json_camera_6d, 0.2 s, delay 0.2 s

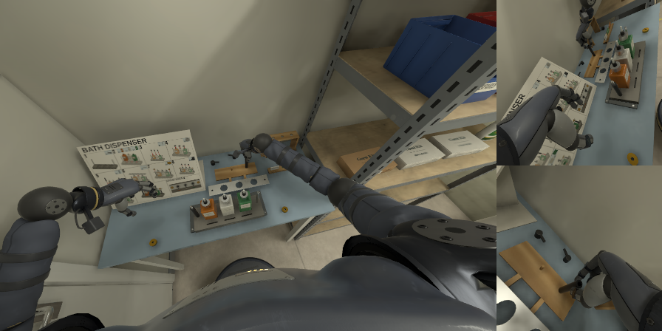R -10 -40 818, 0 58 82, -47 -72 51, 3, tips 15 32 124, 16 57 125, 6 44 68, -10 40 60, -21 40 55. L -351 125 551, 0 57 82, -52 70 -49, 62, tips 15 -8 125, 24 -85 125, 6 -85 125, -10 -40 66, -21 -39 60. Base. Camera 738, 0 -57 -82
{"right": {"position": [-0.010, -0.040, 0.818], "rotation": [-0.880, 0.387, -0.275, -0.474, -0.721, 0.506], "gripper": 0.003, "thumb": [0.015, 0.032, 0.124], "index": [0.016, 0.057, 0.125], "middle": [0.006, 0.044, 0.068], "ring": [-0.010, 0.040, 0.060], "little": [-0.021, 0.040, 0.055]}, "left": {"position": [-0.351, 0.125, 0.551], "rotation": [0.854, 0.426, -0.298, -0.520, 0.701, -0.488], "gripper": 0.062, "thumb": [0.015, -0.008, 0.125], "index": [0.024, -0.085, 0.125], "middle": [0.006, -0.085, 0.125], "ring": [-0.010, -0.040, 0.066], "little": [-0.021, -0.039, 0.060]}, "base": [0.000, 0.000, 0.000]}

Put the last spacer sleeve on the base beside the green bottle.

{"right": {"position": [-0.005, -0.061, 0.759], "rotation": [-0.880, 0.387, -0.275, -0.474, -0.721, 0.505], "gripper": 0.000, "thumb": [0.016, 0.044, 0.121], "index": [0.018, 0.047, 0.121], "middle": [0.006, 0.044, 0.063], "ring": [-0.010, 0.041, 0.057], "little": [-0.021, 0.041, 0.052]}, "left": {"position": [-0.351, 0.125, 0.551], "rotation": [0.854, 0.426, -0.298, -0.520, 0.701, -0.488], "gripper": 0.062, "thumb": [0.015, -0.009, 0.125], "index": [0.024, -0.086, 0.125], "middle": [0.006, -0.085, 0.125], "ring": [-0.010, -0.040, 0.066], "little": [-0.021, -0.039, 0.060]}, "base": [0.000, 0.000, 0.000]}
